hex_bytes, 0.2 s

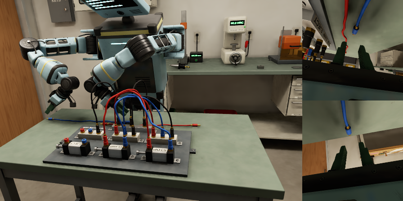R -575 417 1088, -70 71 8, -12 0 -99, 30. L -155 416 1003, 69 71 -13, 20 -1 98, 30. Base. Camera 478, -2 34 94, 100 6 0

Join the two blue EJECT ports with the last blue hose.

8477F884883A7FB83EC7C84380285080F80D7F7C85800800800
